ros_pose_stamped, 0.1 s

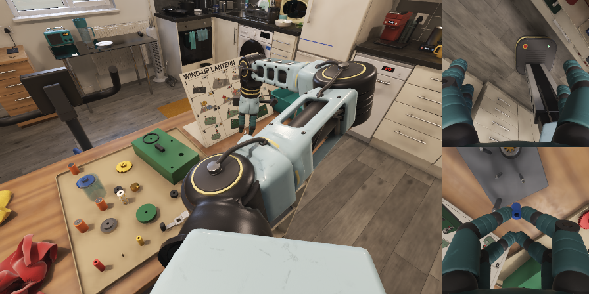R 44 -698 122, 1 1 -100, -3 100 1, 7, tips 19 -10 131, 19 13 131, -19 6 130, -19 -5 130. L 328 227 281, 0 0 -100, 0 -100 0, 112, tips 19 66 131, 19 -66 131, -19 -66 131, -19 66 131. Base. Head -83 41. Camera 61 -85 565, 9 -75 -66, -99 -12 0
right_pose: {position: {x: 0.0438, y: -0.6977, z: 0.1224}, orientation: {x: -0.016, y: 1.000, z: 0.005, w: 0.007}}
right_gripper: {position: 0.0066}
right_thumb: {thumb_x: 0.0185, thumb_y: -0.0097, thumb_z: 0.1305}
right_index: {index_x: 0.0186, index_y: 0.0130, index_z: 0.1306}
right_middle: {middle_x: -0.0186, middle_y: 0.0058, middle_z: 0.1301}
right_ring: {ring_x: -0.0186, ring_y: -0.0053, ring_z: 0.1303}
left_pose: {position: {x: 0.3278, y: 0.2266, z: 0.2815}, orientation: {x: 1.000, y: 0.000, z: 0.000, w: 0.000}}
left_gripper: {position: 0.1117}
left_thumb: {thumb_x: 0.0186, thumb_y: 0.0661, thumb_z: 0.1310}
left_index: {index_x: 0.0186, index_y: -0.0661, index_z: 0.1310}
left_middle: {middle_x: -0.0186, middle_y: -0.0661, middle_z: 0.1310}
left_ring: {ring_x: -0.0186, ring_y: 0.0661, ring_z: 0.1310}
base: {forward: 0.0000, left: 0.0000, turn_left: 0.000}
head: {pan: -1.449, tilt: 0.718}

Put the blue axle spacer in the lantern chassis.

right_pose: {position: {x: -0.0105, y: -0.7422, z: 0.1147}, orientation: {x: 0.206, y: 0.979, z: -0.001, w: 0.001}}
right_gripper: {position: 0.0000}
right_thumb: {thumb_x: 0.0185, thumb_y: -0.0002, thumb_z: 0.1268}
right_index: {index_x: 0.0186, index_y: -0.0036, index_z: 0.1228}
right_middle: {middle_x: -0.0186, middle_y: -0.0075, middle_z: 0.1231}
right_ring: {ring_x: -0.0186, ring_y: 0.0089, ring_z: 0.1229}
left_pose: {position: {x: 0.3277, y: 0.2264, z: 0.2815}, orientation: {x: 1.000, y: 0.000, z: 0.000, w: 0.000}}
base: {forward: -0.0002, left: -0.0001, turn_left: 0.000}
